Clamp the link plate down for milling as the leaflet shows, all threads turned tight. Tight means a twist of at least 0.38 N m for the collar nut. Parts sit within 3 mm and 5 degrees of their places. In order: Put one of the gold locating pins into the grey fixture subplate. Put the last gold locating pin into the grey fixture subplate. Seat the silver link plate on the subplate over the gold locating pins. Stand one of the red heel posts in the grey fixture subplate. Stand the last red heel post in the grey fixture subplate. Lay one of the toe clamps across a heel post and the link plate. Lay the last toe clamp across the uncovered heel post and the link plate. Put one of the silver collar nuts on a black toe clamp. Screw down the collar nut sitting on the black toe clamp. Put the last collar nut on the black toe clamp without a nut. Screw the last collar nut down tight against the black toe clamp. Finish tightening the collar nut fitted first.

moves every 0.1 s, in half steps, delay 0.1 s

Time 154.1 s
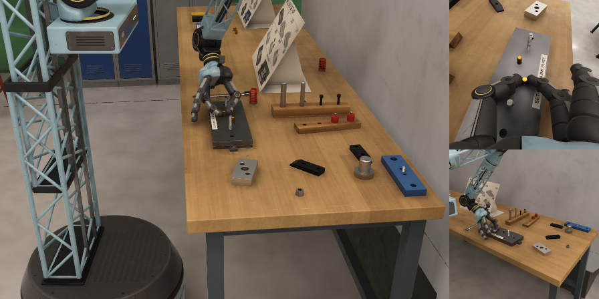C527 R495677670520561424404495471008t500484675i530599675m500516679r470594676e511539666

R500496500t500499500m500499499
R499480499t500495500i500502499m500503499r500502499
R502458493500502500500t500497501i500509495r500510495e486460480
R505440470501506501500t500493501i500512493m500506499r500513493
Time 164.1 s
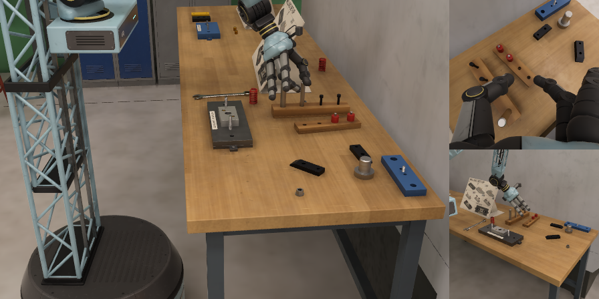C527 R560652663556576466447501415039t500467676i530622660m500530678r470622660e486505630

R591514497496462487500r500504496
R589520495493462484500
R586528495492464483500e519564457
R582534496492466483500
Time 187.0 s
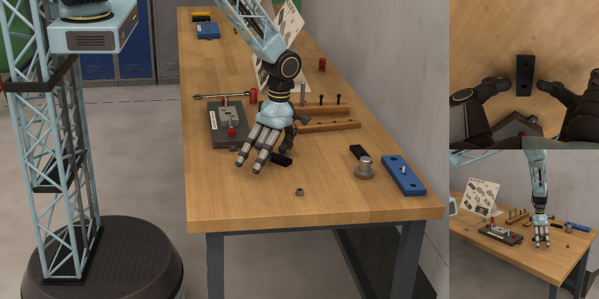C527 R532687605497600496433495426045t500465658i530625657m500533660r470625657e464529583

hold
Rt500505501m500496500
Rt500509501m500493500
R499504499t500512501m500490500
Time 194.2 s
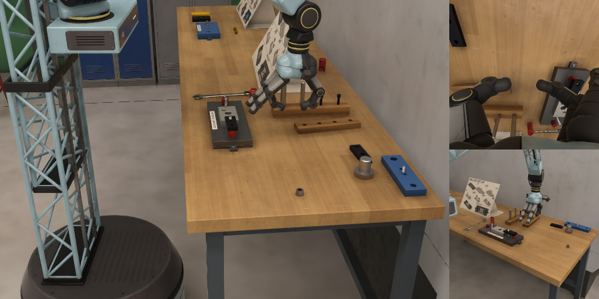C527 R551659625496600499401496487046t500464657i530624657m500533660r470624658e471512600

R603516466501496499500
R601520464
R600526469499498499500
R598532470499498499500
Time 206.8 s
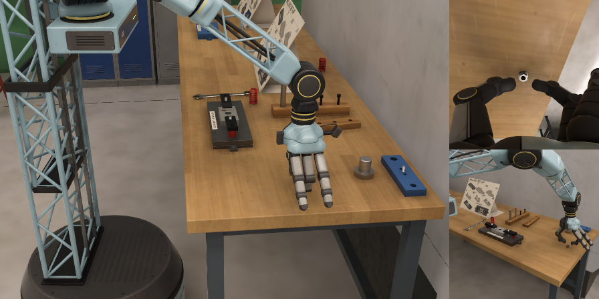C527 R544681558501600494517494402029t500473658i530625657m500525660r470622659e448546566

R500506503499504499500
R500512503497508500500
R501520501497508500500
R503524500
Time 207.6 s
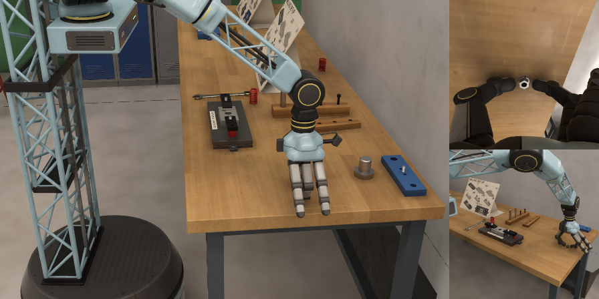C527 R544688558501600492512492401029t500473658i530625657m500525660r470622659e451549567

hold
Rt500503500m500496500r500503497
Rt500507500m500493500
Rt500510500m500490500
Rt500500501m500499499r500503497
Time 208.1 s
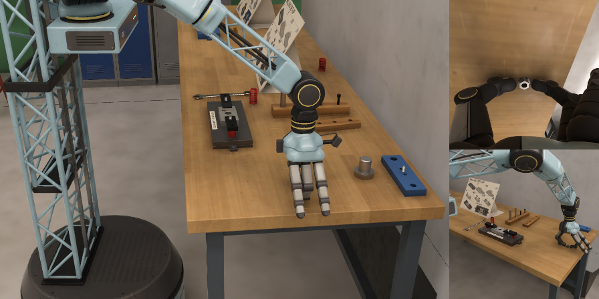C527 R544688558501600492512492401021t500476657i530625657m500521660r470622660e451549567

Rt500501499i500497503m500496498r500501499
Rt500502498i500493506m500494496r500498502
Rt500505497i500493506m500491496r500494505
Ri500492506r500492506
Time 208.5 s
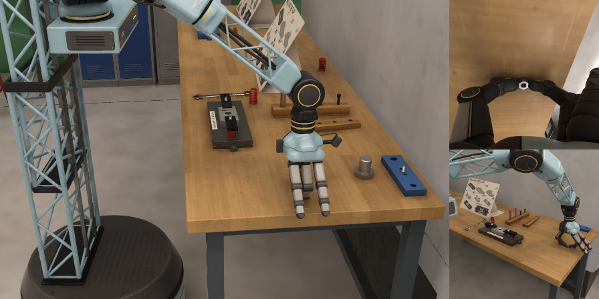C527 R544688558501600492512492401014t500479657i530621660m500516658r470619662e451549567

Rt500506498i500492506m500493498r500492506
Ri500492506r500493505
Ri500492505r500493504
Rt500507497i500492505m500493498r500494504
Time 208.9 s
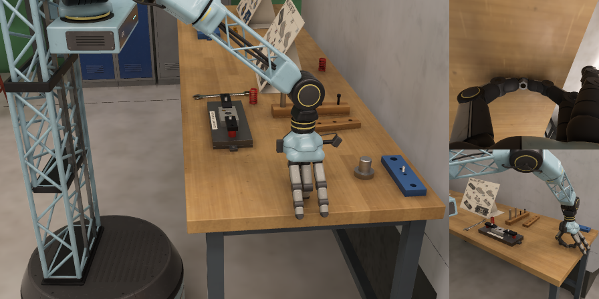C527 R544688558501600492512492401013t500479658i530612667m500515658r470611668e451549567

R500502500i500492505r500495503
Ri500492505r500494503
Rt500506497i500492504r500496502
Ri500495502r500496502
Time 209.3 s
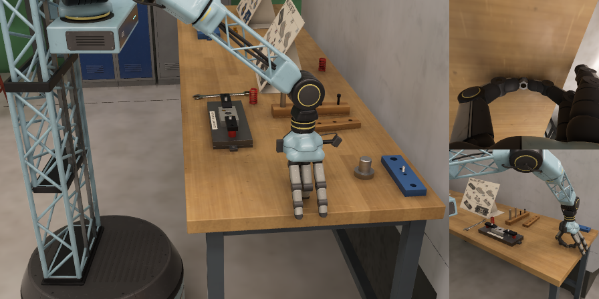C527 R544687558501600492512492401013t500479658i530602673m500515659r470603673e451549567

Ri500497501r500496502
R499492501i500496502
R498476504
R492458518500494500500i500495502r500497501
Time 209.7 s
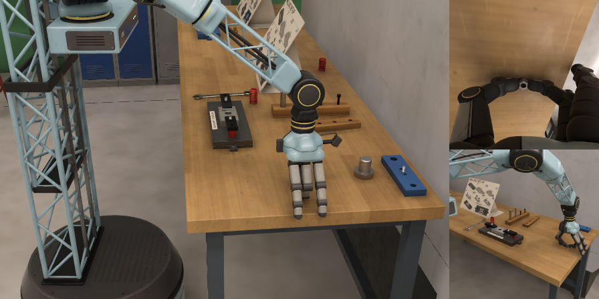C527 R544687558501600492512492401012t500479658i530598675m500515659r470599675e450548567

R481448538500482500500
R470450559501472501500
R464456570501466501500r500498501
R461464578501464501500
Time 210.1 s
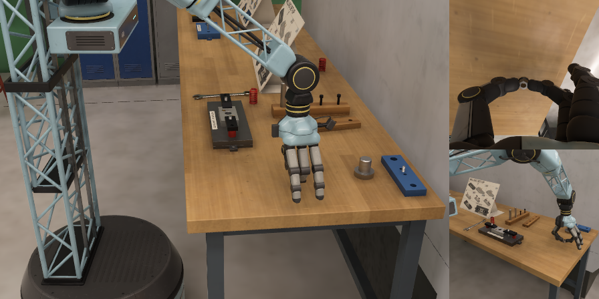C527 R540677567502600493526492404012t500479658i530594676m500515659r470596676e445537568

R460468580501462501500
R458472581503462503500
R458474581503462503500
R460478582503462500500
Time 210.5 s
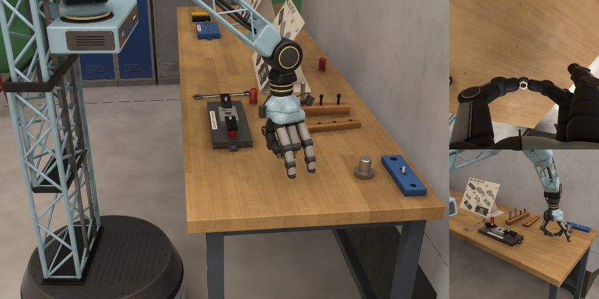C527 R531670584503600494552493415012t500479658i530594676m500515659r470595676e441527569

R460478582503462500500
R458480584501462501500
R460482582501462501500
R458484584501462501500
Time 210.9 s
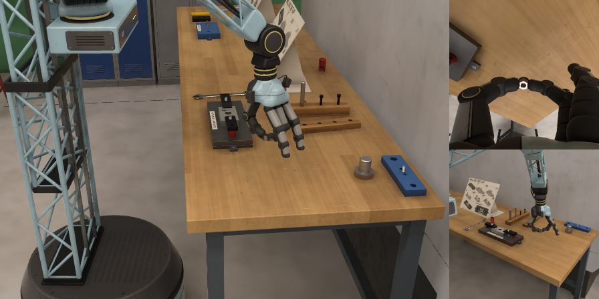C527 R523666601505600495573493432012t500479658i530594676m500515659r470595677e438520572

R457484582501462501500
R458486584501462501500
R458488584501462501500
R458490584500462500500e507486513
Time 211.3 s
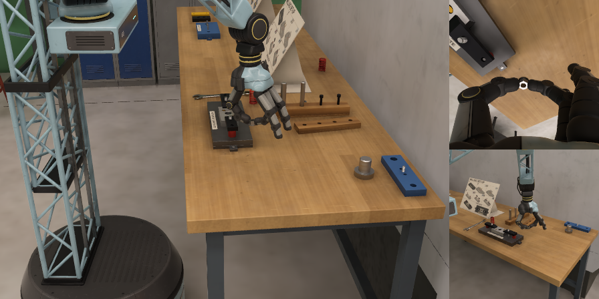C527 R514663618506600496589493455012t500479658i530594676m500515659r470595677e439514575

R458492584500462500500
R458496581500466500500
R461500578501468501500
R469508566501476501500
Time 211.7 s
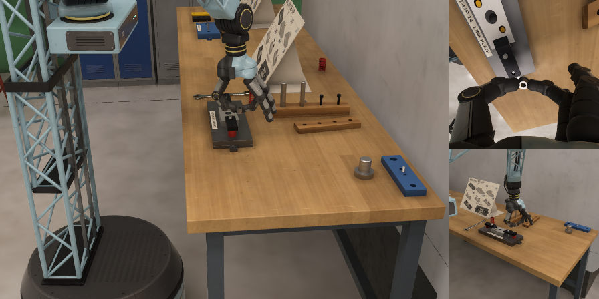C527 R505662635507600497598492480012t500479658i530594676m500515659r470595677e442511579

R479516545
R488516522500496500500e516518496
Re504514493
R499502501503500500500
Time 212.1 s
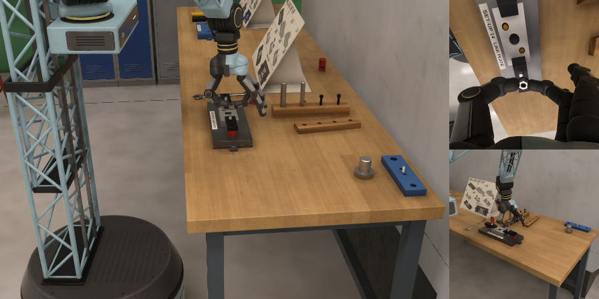C527 R501664644507600498599493489012t500479658i530594676m500515659r470595677e446514579

R500500500
hold
hold
R500506500500500506500
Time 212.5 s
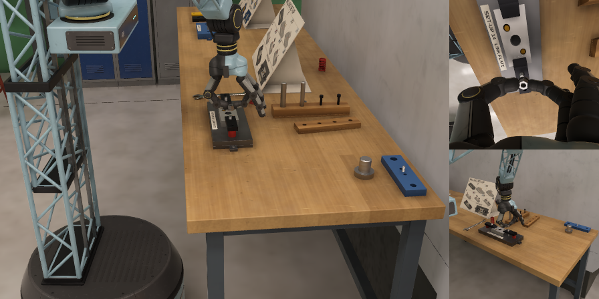C527 R501664644507600499599493488012t500479658i530594676m500515659r470595677e445514579

R500514500501500510500
R500516500501500513500
R499514499503500511500
R497512500501500510500
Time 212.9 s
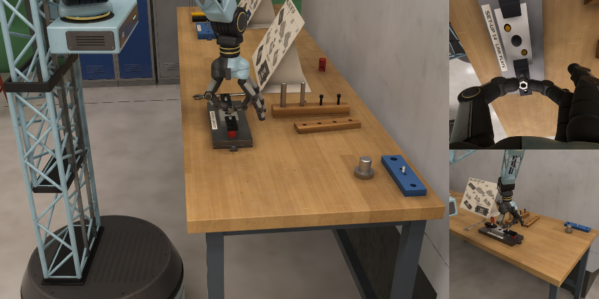C527 R501667643500600500599500488012t500479658i530594676m500515659r470595677e449517579

R499514501
R500514500
R500512500
R500508500
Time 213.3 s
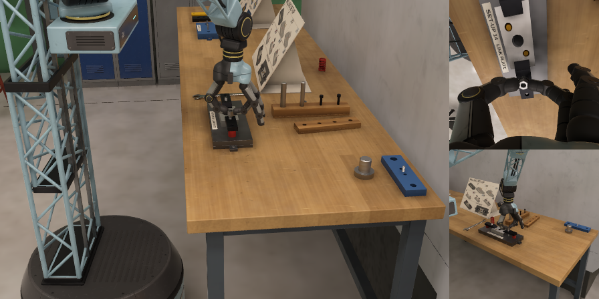C527 R501670643497600500599503488012t500479658i530594676m500515659r470595677e451520579

R500506500
hold
hold
R500500500500532500500t500508495i500502499m500491496r500501499
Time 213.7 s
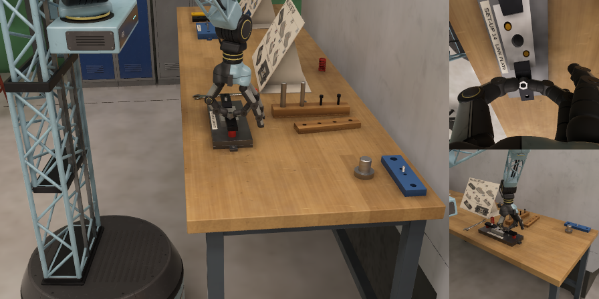C527 R501671643497600500599503488012t500479658i530594676m500515659r470595677e451520579

R499500499499564499500t500512493i500503499m500485492r500502499
R499500499499580496500t500513492i500502499m500483491r500501499e496492501
R499498499499578496500t500514492m500481491
R499498499499576496500i500499501r500499500
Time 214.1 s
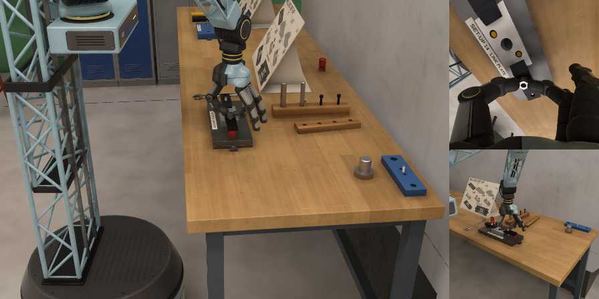C527 R500671643499600501585501447012t500480658i530596675m500515659r470596676e451519579

R499498499496574496500m500481490e503490509
R497496500494574497500
R497496500494576497500
R497496500494578497500e508494509
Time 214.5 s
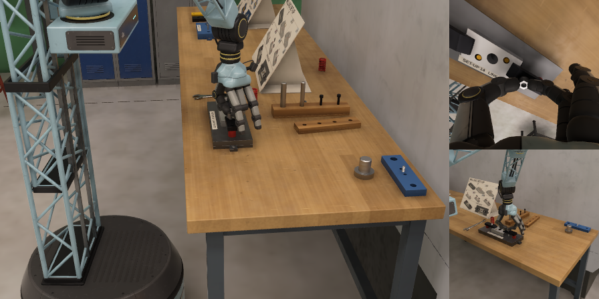C527 R500671643501600498545498411012t500480658i530596676m500515660r470595676e452517581

R497494500493578498500t500513492i500499500m500483490
R497494500493580498500e511498509
R497494500494586500500t500512493m500484491
R497494500496590501500
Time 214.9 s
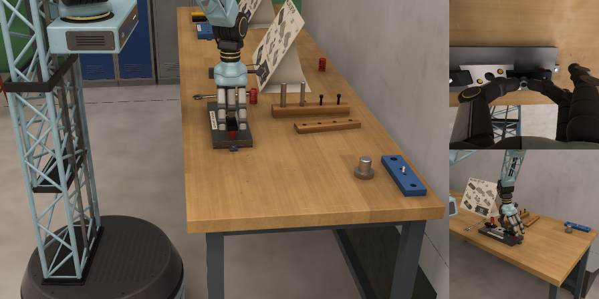C527 R500670643500600494489494401012t500480658i530594677m500516660r470595676e454517582

R497494500496592501500e508498506
R496496501497594500500t500512493m500485492
R497496503499596499500
R497496503500596500500t500511493e497496500
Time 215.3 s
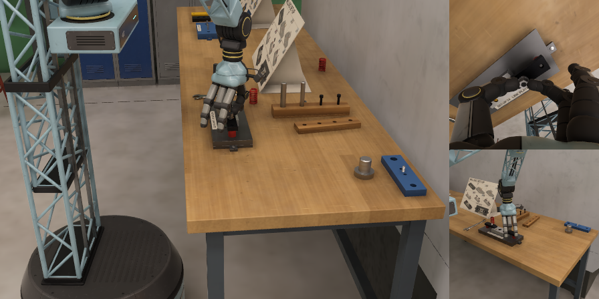C527 R500670643496600495430493429013t500479659i530594676m500515660r470595676e455517583

R497496503500596500500m500486492
R499496501500596500500
R497496503500594500500m500487492e494492503
R499496501500592500500
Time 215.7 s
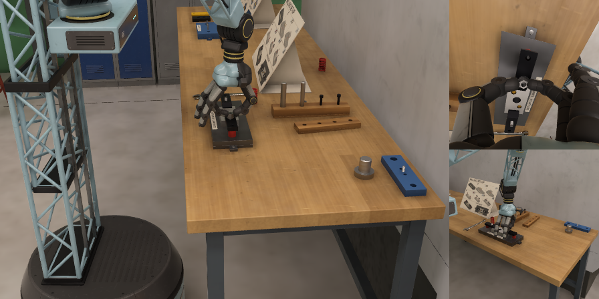C527 R500670643494600499401494491013t500479659i530594676m500515661r470595676e454516583

R499496501500592500500
R500496503500590500500e497486506
R500496503501588501500
R500496503501586501500
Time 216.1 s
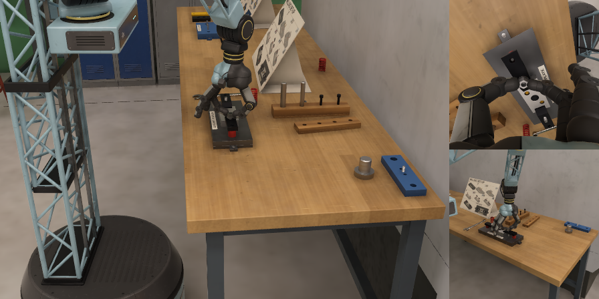C527 R500670643495600503416494554013t500479659i530594676m500515661r470595676e453514584

R500496503500586500500e497480514
R500496503500584500500e501472521
R500496503501582499500e514454544
R501496501500578500500
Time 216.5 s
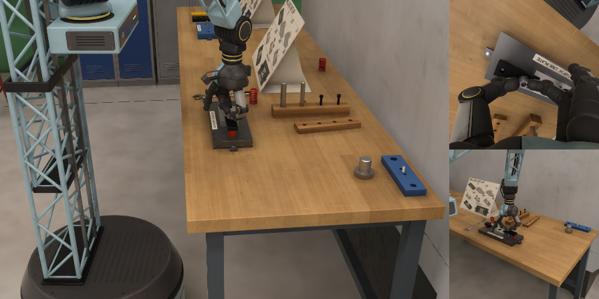C527 R500670643498600506462494592013t500479659i530594676m500516661r470595676e455508589

R501496501500562500500t500506497m500492496
R500496500500532500500t500501500m500499500
R500496500500492500500t500499500m500501500e492506488
R500496500500454500500e482520470
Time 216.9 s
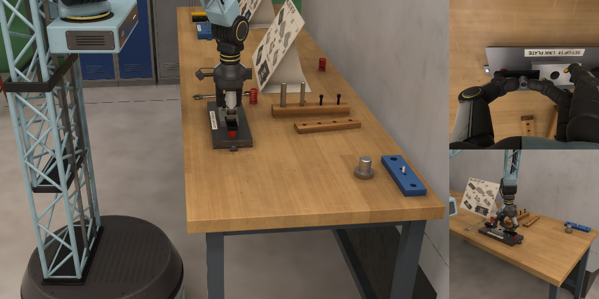C527 R500670644500600506496494600013t500479659i530594676m500516661r470595676e456505593

R500498500501430501500t500498499m500501499
R500500500501420501500t500498500m500501500
R499502501500418500500t500495500m500505500
R499502501500416500500t500496500i500515492m500507500r500514493e499522482
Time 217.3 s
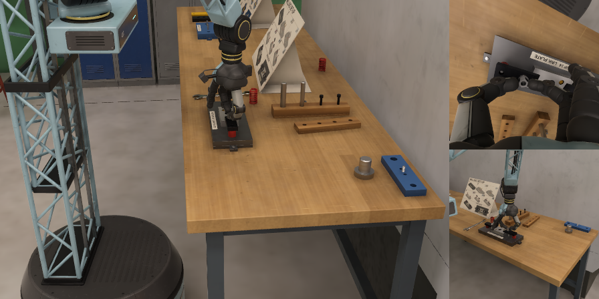C527 R500670644497600505449494586017t500477659i530594676m500518661r470595676e454509588

R499500499500414500500i500517491m500505499r500520489
R501500499500414500500t500500499i500517490m500502499r500517490
R500500500499412501500t500501499i500516489r500515489e504520490
R499500501499408501500i500514489m500499500r500512491
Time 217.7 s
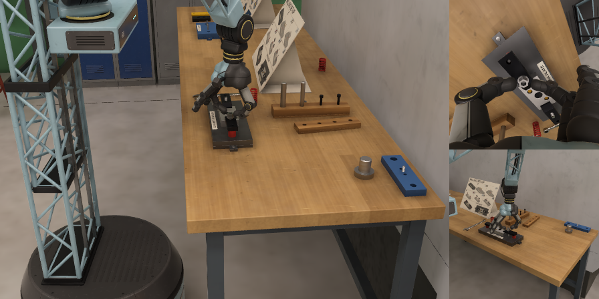C527 R500670643494600502409494540025t500474658i530611667m500523660r470612666e454513585

R500500500500408500500t500501500
R500500500500406500500i500506495r500506496
R501500501500404500500e504506499
R500500500499404501500r500501499
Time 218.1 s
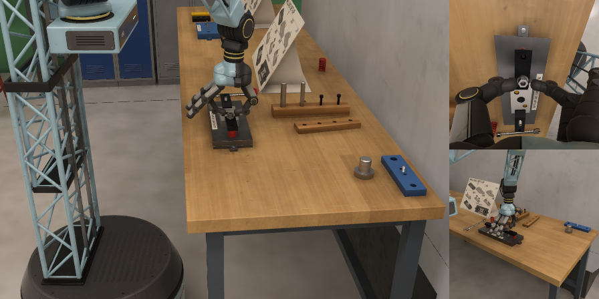C527 R500670643494600498404493473023t500475658i530624657m500522660r470624657e455515584

R499500499499404501500e503506497
R500498500500404500500r500502498
R500500500500404500500
R500500500500404500500e499498501
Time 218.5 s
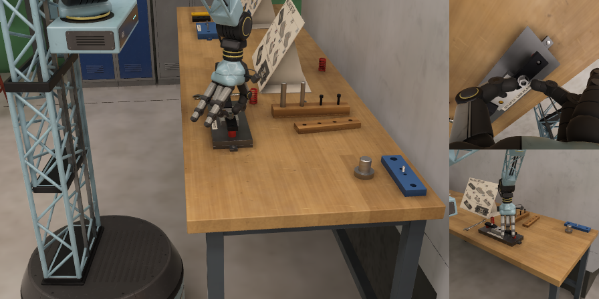C527 R500670643497600494444493418023t500475658i530625657m500522660r470622659e456516584

R500500500500406500500
R500500500500408500500e496496498
R500500500499408501500r500503497
R501500501500410503500e497496500
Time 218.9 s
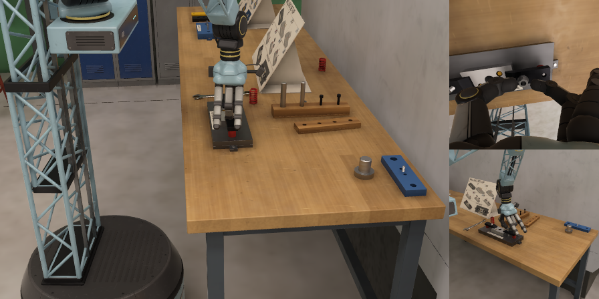C527 R500670643501600492508492401023t500475658i530625657m500522660r470623659e455515585

R501498501501412501500
R499498499500412500500
R499500499500412500500e512454544
R499500501500414500500e530426581
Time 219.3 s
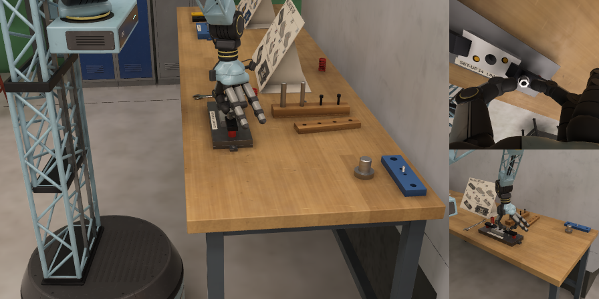C527 R500670643505600494567492426023t500475658i530625657m500522660r470622659e456510588

R501498501500416500500e530428587
R500496500500418500500
R500498497500422500500
R501498499500424500500
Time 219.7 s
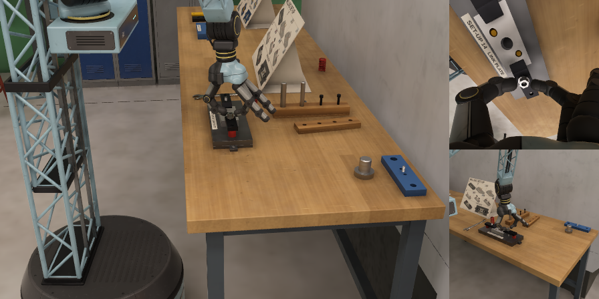C527 R500670643507600498597492478023t500475658i530625657m500522660r470622659e459500600

R501500501499426501500e499496501
R500500503500428503500
R499500499501430501500
R499500499500432500500
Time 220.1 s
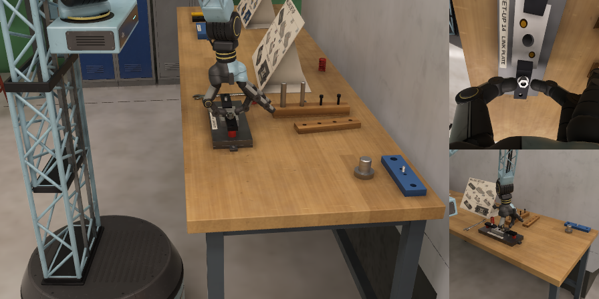C527 R500670643507600501595493530023t500475658i530625657m500522660r470622659e459499600

R500500500500454500500
R501500501500480500500
R500500500
hold
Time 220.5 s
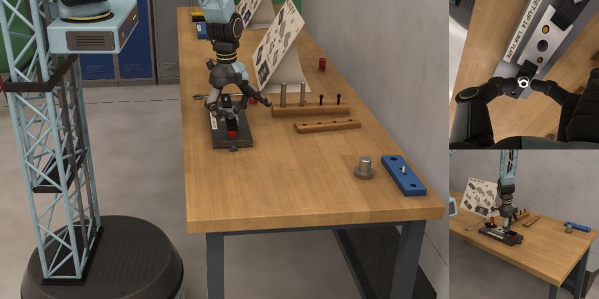C527 R500670644506600503583493555023t500475658i530625657m500522660r470622659e458500600

hold
hold
Rt500503500m500497500r500502498
R499500501501500501500t500505500m500495500
Rm500495500
